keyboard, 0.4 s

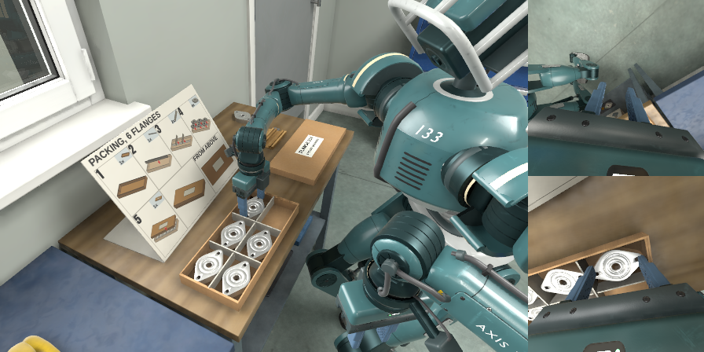R -30 645 673, 0 100 0, 53 0 85, 76. L 159 499 236, 0 100 0, -98 0 -21, 36. Base. Camera 679, 0 63 78, 100 0 0

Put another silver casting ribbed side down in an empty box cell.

R> d1 e1
